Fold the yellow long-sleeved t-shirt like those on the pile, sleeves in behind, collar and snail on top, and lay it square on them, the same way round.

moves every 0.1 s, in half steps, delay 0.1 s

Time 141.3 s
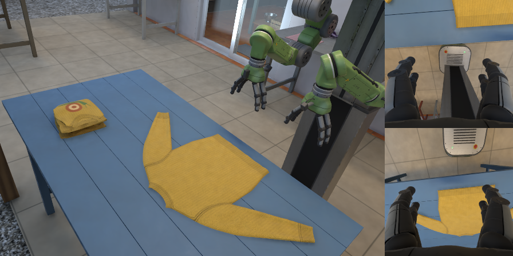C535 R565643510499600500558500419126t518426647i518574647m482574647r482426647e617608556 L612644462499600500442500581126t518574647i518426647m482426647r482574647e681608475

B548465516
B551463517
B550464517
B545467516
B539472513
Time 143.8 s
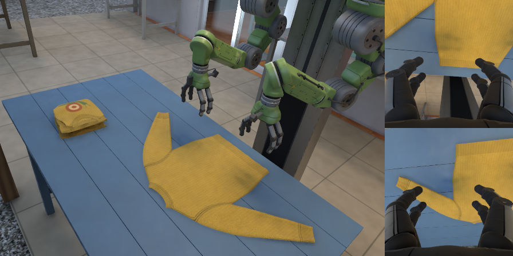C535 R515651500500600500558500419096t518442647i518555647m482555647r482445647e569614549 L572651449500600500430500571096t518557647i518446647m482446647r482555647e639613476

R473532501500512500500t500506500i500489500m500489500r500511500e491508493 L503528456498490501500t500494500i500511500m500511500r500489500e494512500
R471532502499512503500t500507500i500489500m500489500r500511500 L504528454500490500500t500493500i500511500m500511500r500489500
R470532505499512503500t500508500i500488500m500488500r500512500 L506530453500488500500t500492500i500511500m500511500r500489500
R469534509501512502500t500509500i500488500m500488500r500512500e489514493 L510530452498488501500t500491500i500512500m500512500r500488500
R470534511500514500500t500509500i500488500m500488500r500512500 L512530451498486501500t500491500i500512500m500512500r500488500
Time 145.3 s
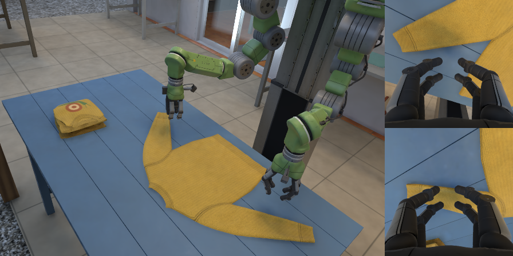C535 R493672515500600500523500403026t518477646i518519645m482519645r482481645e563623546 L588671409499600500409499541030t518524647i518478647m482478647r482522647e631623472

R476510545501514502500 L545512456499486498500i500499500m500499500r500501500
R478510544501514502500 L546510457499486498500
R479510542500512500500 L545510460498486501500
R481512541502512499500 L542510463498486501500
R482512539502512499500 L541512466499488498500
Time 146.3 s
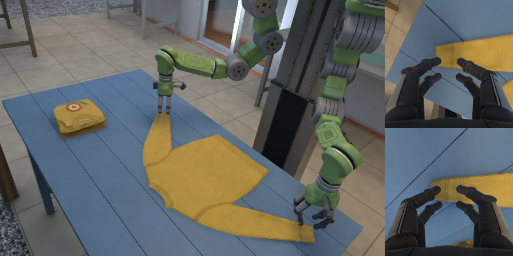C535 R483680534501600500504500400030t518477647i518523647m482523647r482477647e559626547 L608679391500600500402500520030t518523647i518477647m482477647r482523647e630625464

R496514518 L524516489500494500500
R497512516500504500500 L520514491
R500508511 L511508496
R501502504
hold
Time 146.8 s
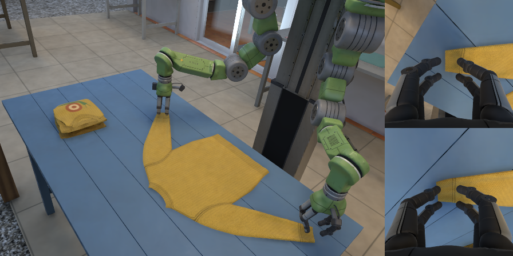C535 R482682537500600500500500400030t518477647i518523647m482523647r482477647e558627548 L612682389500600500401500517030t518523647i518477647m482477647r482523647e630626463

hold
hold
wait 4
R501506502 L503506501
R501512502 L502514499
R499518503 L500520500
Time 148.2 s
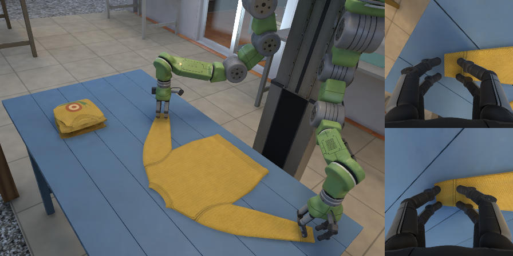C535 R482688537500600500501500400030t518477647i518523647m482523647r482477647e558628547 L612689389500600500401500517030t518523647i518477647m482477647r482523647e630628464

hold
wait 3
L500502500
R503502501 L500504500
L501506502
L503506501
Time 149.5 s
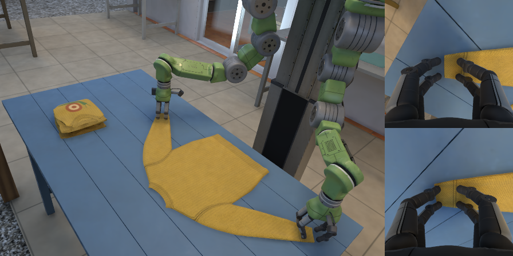C535 R482689537500600500501500400030t518477647i518523647m482523647r482477647e558628547 L612690389499600500401499517029t518522646i518477647m482477647r482522646e630628463

hold
R502502499 Lr500502501
hold
Lt500502501
hold
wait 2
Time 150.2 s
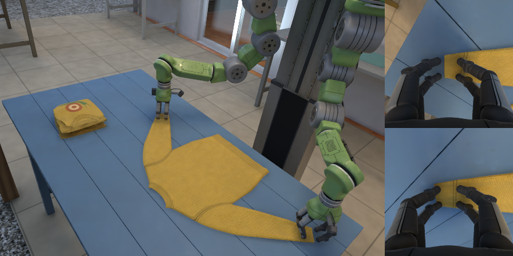C535 R482690537500600500500500400030t518477647i518523647m482523647r482477646e558629547 L612690389499600500401499517030t518523647i518477647m482477647r482523646e630628463

R500502500t500499500r500499500
Lr500503502
L503506501
R503504501
Lt500502500
hold
Ri500501500m500501500 Lr500503501
hold
L501504502
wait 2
Rt500502499i500497499m500497499r500503499 L501506502t500499500i500502500m500502500r500499500
R501504497t500509497i500486496m500487496r500513496 L499506503t500492498i500512497m500512497r500489497
R500504496t500519493i500474489m500474489r500526489 Lt500483494i500525490m500525490r500475491
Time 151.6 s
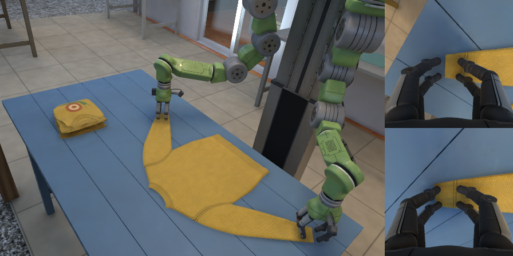C535 R482690537500600500500500400028t518478646i518522646m482522646r482478646e558629547 L612690389499600500401499517030t518523646i518478647m482478647r482522646e630628463

R500502496t500527487i500463480m500463480r500537480 L499504503t500473488i500537480m500537480r500463481
R500500496t500524488i500467481m500467481r500533481 L498504501t500474487i500534479m500534479r500465479
Rt500517492i500476487m500474486r500525487 L498502501t500483492i500522488m500525486r500474486
R501500497t500519491i500474485m500472484r500527485 L499502503t500483492
R501502497t500520490r500528484 L499504503m500525487
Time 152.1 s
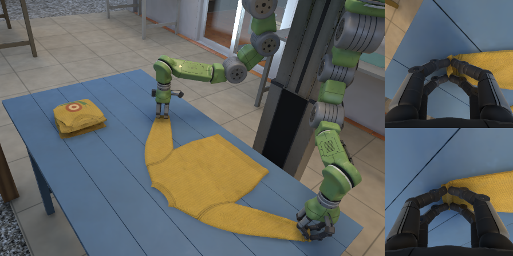C535 R482690536500600500501500400000t518490642i518506641m482508641r482493641e558629547 L611691389500600500401500517000t518510642i518495640m482493641r482507642e630628464

R500504496t500522488i500471482m500469481r500530481 L496504501t500480489i500527483m500530481r500470481
R500504496i500470481r500531481 L497506503t500479488i500529482m500531480r500469480
R500504496t500522488m500468480r500531480 L497506503t500478488r500468479
L495506504m500532479
R502506495t500523487i500470480m500468479 Li500529481
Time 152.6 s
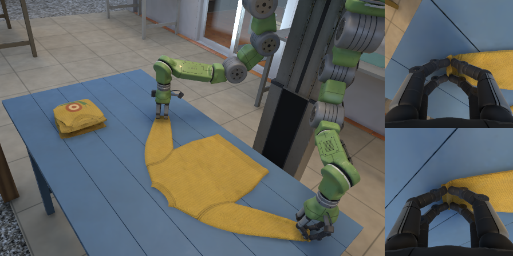C535 R482690535500600500501500400000t518491643i518506642m482508643r482492642e558629547 L610691389500600499401500517000t518509643i518495641m482493642r482507642e630628464

R502506495r500532479 L495506504i500530481
hold
R501504497 L497508503
hold
hold
R502506499
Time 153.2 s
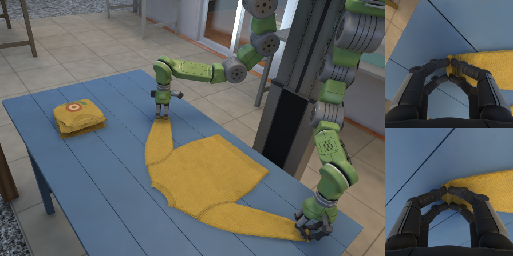C535 R481690535500600500500500400000t518491643i518506642m482508643r482492642e557629547 L609691389499600499401500517000t518509643i518495641m482493643r482507642e630628464

hold
hold
hold
L500500500
hold
Lt500477487
Li500530480m500533478r500468479
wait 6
L498496505
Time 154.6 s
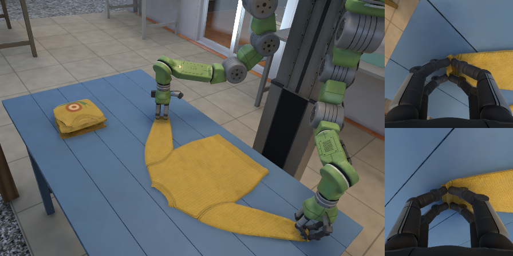C535 R481690535500600500500500400000t518491643i518506642m482508643r482492642e557629547 L609691389499600500401500517000t518509643i518495642m482493643r482507643e630628463

L493490509501502497500
L491484510501504497500
L491478510502506499500
L491474510500508500500i500531480
L490470512500508500500
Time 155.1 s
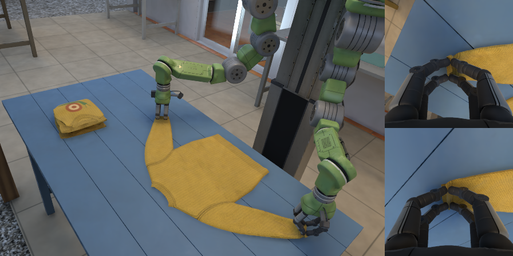C535 R481690534500600500500500400000t518491643i518506642m482508643r482492642e557629547 L607686391501600500402501521000t518509643i518495642m482493643r482507643e630627464

L488470513500508500500
L488470513500510500500r500467478
L487470516500510500500t500476486i500531479
L485468518500510500500m500534478
L484468519500512500500
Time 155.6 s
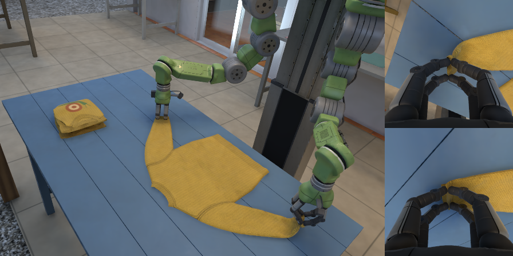C535 R481690534500600500500500400000t518491643i518506642m482508643r482492642e557629547 L604678395501600500404501529000t518510644i518495642m482493643r482507643e630625466

L482468521502514499500m500534477
L480466522503514501500
L481466524500516500500
L480468527498516501500
L481470528500518500500
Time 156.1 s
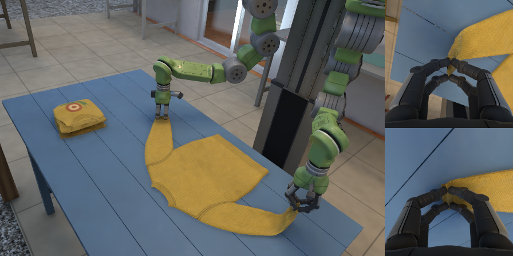C535 R481690534500600500500500400000t518491643i518506642m482508643r482492642e557629547 L598670401501600499409501542000t518510644i518495642m482493644r482507643e631621469

L479470529500518500500
L478468532498520501500
L476470534498520501500
L475472535498522501500
L473476538498522501500
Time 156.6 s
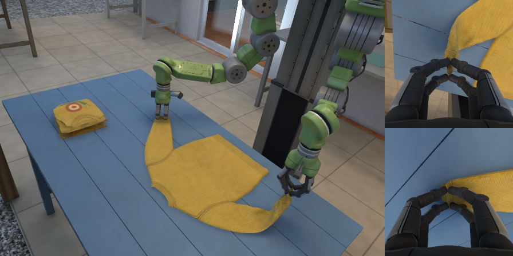C535 R481690535500600500500500400000t518491643i518506642m482508643r482492642e557629547 L593662408500600497418502557000t518510644i518495642m482493644r482507643e632618473

R500500500 L501500502500500500500
L500498500
Ri500469480
Rt500523487
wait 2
Rm500467479
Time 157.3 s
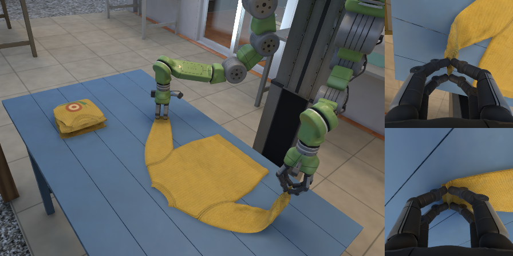C535 R481690534500600500500500400000t518491644i518506642m482507643r482492643e557629547 L593662408500600497418501557000t518510644i518495642m482493644r482507643e632618473

Ri500469479
hold
Rt500524486r500533479
hold
Rm500467478
Rr500533478
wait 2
L490506495505500496500
L479514489509498490500
L472514487512496487500
L471512490513496489500
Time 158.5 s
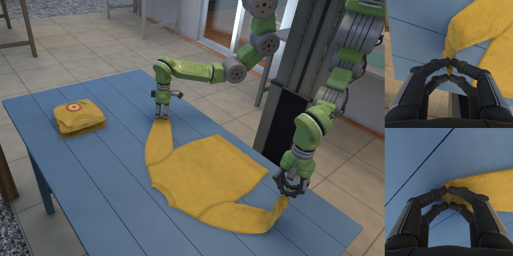C535 R481690534500600500500500400000t518491644i518506642m482508643r482492643e557629547 L589664406506600503417503556000t518510644i518495642m482493644r482507643e628617466

L471510491511498490500
L471508498511502490500
L469502507508510493500
L465500515508516497500
L462500525508518497500
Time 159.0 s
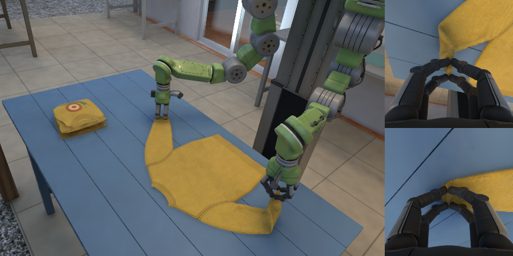C535 R481690534500600500500500400000t518491644i518506642m482508643r482492643e557629547 L581666406514598512420504560000t518510644i518495642m482493644r482507643e620613458

L460500532508520497500
L466500534504522500500
L473500538503522501500
L478500540500522500500
L482500543498522501500
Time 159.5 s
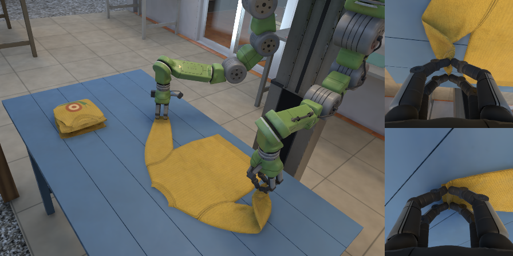C535 R481690534500600500500500400000t518491644i518506642m482508643r482492643e557629547 L572666415518597513434503575000t518510644i518495642m482494643r482505643e617612459

L482498543497522503500
L484498544499524503500
L486498543499524503500
L486500543499524503500
L488500543494524502500
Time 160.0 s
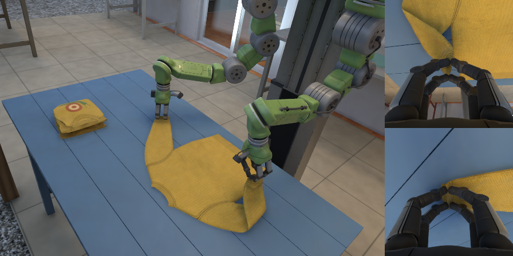C535 R481690534500600500500500400000t518491644i518506642m482508643r482492643e557629547 L567666426519598506451504587000t518510644i518495642m482494643r482505643e620612465

L490500542491522503500
L492502541491522503500m500533477
L493504543491522503500
L494506543489522504500
L497508539489522504500
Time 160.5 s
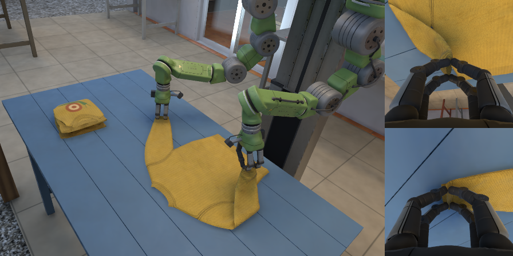C535 R481690534500600500500500400000t518491644i518506642m482508643r482492643e557629547 L564667437516598493470512595000t519510644i518496642m482495643r482506643e625615470

L497508539489522504500t500475486
L498510541489522504500r500467477
L500512540491520503500
L499510539491520503500i500532478m500532477
L499510537489522504500
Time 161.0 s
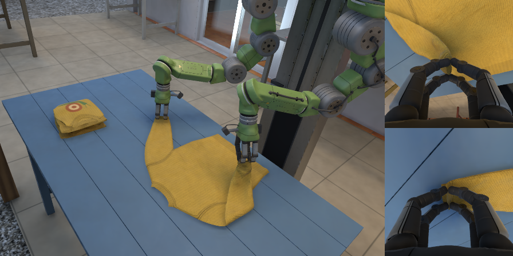C535 R481690534500600500500500400000t518491644i518506642m482508643r482492643e557629547 L563670446511598481487520597000t519509644i518495642m482495643r482505643e631617473

L499512537489522504500
L499514537489518504500m500533477
L498512535487516505500
L498514535485516506500
L496518536483514506500
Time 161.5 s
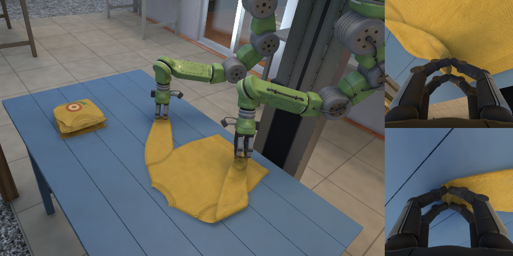C535 R481690534500600500500500400000t518491644i518506642m482508643r482492643e557629547 L562673456502594467505533594000t519509644i518496642m482495643r482505643e637620473

L497520533483514506500
L497520533484514504500t500475485
L498522530484514504500
L498524529485512506500
L498524529487512505500
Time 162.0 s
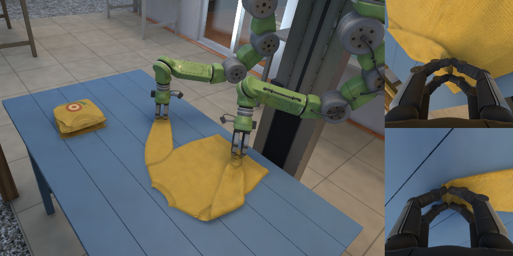C535 R481690534500600500500500400000t518491644i518506642m482508643r482492643e557629547 L561679464493588453514548587000t519509644i518496642m482496643r482505643e639623472

L498522529487512505500
L499522526487512505500
L499524526487512505500
L498524524489510504500
L499522522491508503500
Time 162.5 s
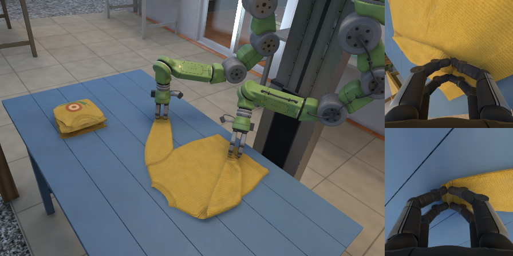C535 R481690534500600500500500400000t518491644i518506642m482508643r482492643e557629547 L559685471485581443521559578000t519509644i518496642m482496643r482505643e637625471

L500512513492506503500
Le494486502
Le496486501
hold
hold
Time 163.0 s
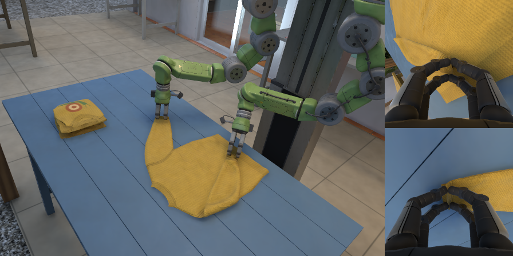C535 R481690534500600500500500400000t518491644i518506642m482508643r482492643e557628547 L559687472483579441522562576000t519509644i518496642m482496643r482505643e636624472

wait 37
Lt499474485
Lt499477487i500529481m500530480r500470480
Lt499488494i500514492m500515491r500485491
Lt499504500i500493502m500493501r500506501
Lt500511502i500483504m500484503r500516503
Lt500513502i500481504m500484503
Lt500510502r500512503
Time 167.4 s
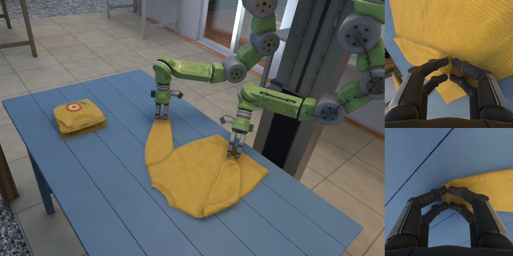C535 R481690534500600500500500400000t518491644i518506642m482508643r482492643e557628547 L559687472483579441522561576019t519518646i518484645m482484645r482516645e636624472

Lt500503500i500494501
Li500499501
Lt500499500
Li500501500
L501498502
L501496504
L502494506
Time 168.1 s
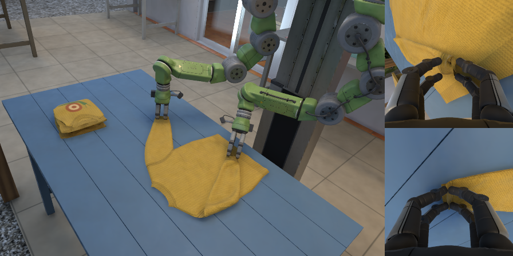C535 R481690534500600500500500400000t518491644i518506642m482508643r482492643e557628547 L559686472482579441522561576026t519521646i518479647m482479646r482521647e636624472

L502492506
L504490505502498499500
L506486504506496500500
L508480504509494501500
L510474503511492502500
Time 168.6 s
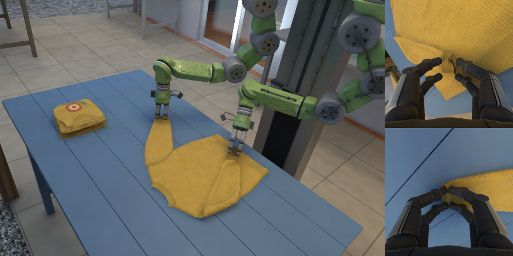C535 R481690534500600500500500400000t518491644i518506642m482508643r482492643e557628547 L560683474484581444520559579026t519521646i518479646m482479646r482521647e637623471

L509474501513490501500
L506476500516490503500
L508480497518486502500
L508484493516484503500
L508488488516482503500
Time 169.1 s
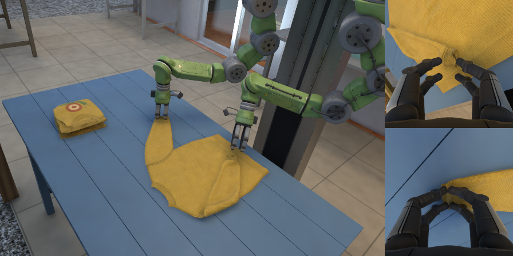C535 R481690534500600500500500400000t518491644i518506642m482508643r482492643e557628547 L562678474487588455510547588026t519521647i518479646m482479646r482521647e640621470

L512490481516480503500
L514490476518478502500
L519490472518478502500
L522490466518478502500
L527492462518476502500
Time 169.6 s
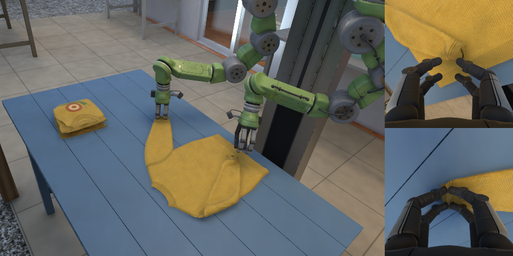C535 R481690534500600500500500400000t518491644i518506642m482508643r482492643e557628547 L566675467493594468491531594026t519521647i518479646m482479646r482521647e646620470

L526494461518476502500
L526496461517478505500e527508516
L526498461516476503500
L525496463516476503500
L522500466515476501500
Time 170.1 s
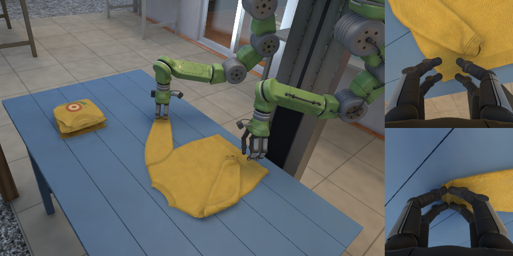C535 R481690534500600500501500400000t518491644i518506642m482508643r482492643e557629547 L573674457495598483469515594026t519521647i518479646m482479646r482521647e653620475

L521504471513476500500
L522508473510476498500
L523512475509476497500
L523514475510478498500
L521514477508480499500
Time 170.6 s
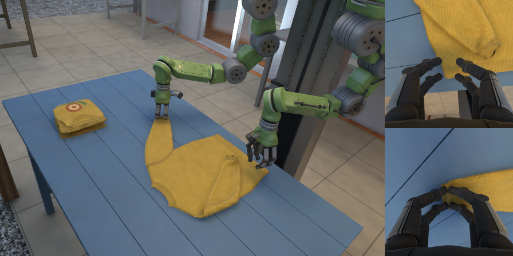C535 R481690534500600500500500400000t518491644i518506642m482508643r482492643e557629547 L579677450499600493449505586026t519521647i518479646m482479646r482521647e652621481

L520514480508482499500
L516512481506482498500
L515512484506484498500
L514510486506486500500
L511508490504490500500
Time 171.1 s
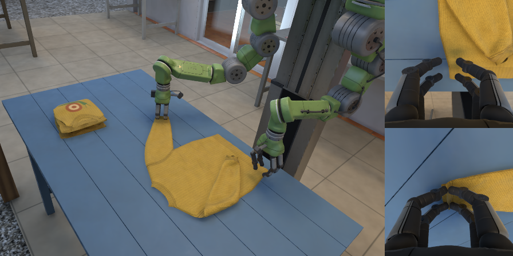C535 R481690534500600500500500400000t518491644i518506642m482508643r482492643e557629547 L584680446500600500437500577026t519521647i518479646m482479646r482521647e651621484

hold
hold
hold
R503492497502498499500
R505482490501494497500
R505476485501492497500
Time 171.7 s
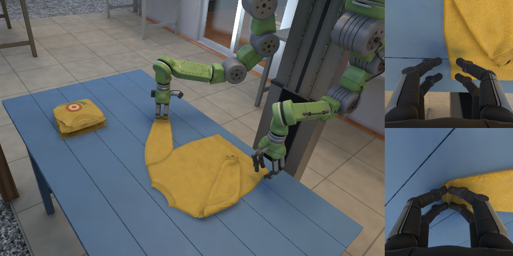C535 R482689533501600501502501400000t518491644i518506642m482508643r482492643e557629547 L584681445500600500435500576026t519521647i518479646m482479646r482521647e651622484

R505474485501490497500
R506472483501490497500
R508472480501490497500
R509472479503490497500i500468479
R509472478503490497500
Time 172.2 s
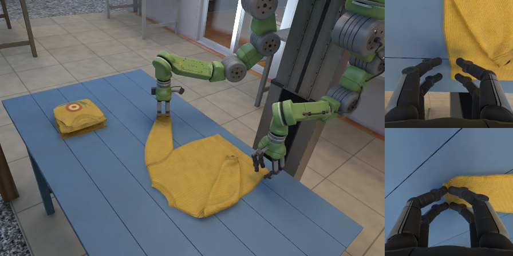C535 R483682529503600503512502401000t518491644i518506642m482508643r482492643e556626546 L584681445500600500435500576026t519521647i518479646m482479646r482521647e651622484

R510472475502488495500
R509472473502486493500
R508470469504486492500
R509470467504484492500
R512472464504484492500
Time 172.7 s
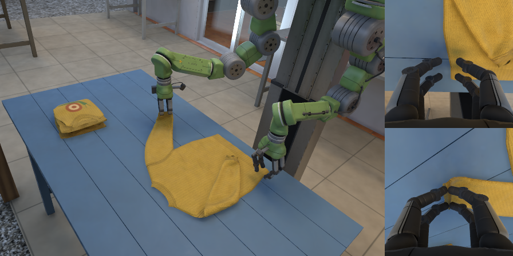C535 R486674521508599507524504403000t518491644i518506643m482508643r482492643e553622543 L584681445500600500435500576026t519521647i518479646m482479646r482521647e651622484

R514474463504484492500
R516476462504482492500
R518480461504482492500
R520484461502482493500
R522486462501482491500
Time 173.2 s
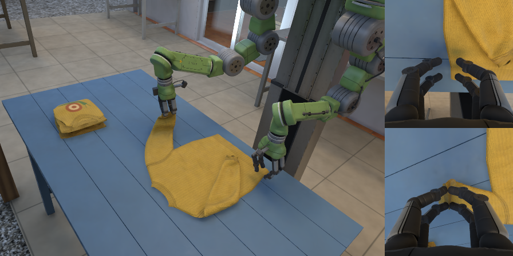C535 R490669512513599511538506408000t518491644i518506643m482508643r482492643e550617540 L584681445500600500435500576026t519521647i518479646m482479646r482521647e651622484

R526490461501480491500e494472485 L503500501e499510498
R525490459499480492500e497470486 Le499512498
R528492460499480492500
R526494461500480494500
R527496464499478496500e504484488 Le500502500
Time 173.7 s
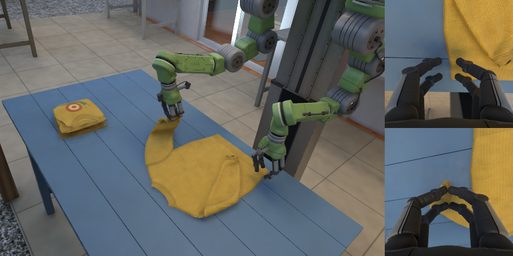C535 R497667500518597515556503417000t518491644i518506643m482507643r482492643e549611535 L584681445500600500435500576026t519521646i518479646m482479646r482521647e651623484

R531498467498478501500e512488493
R535500472499478503500
R537500474497478503500
R539498477497478503500
R540500481497478503500
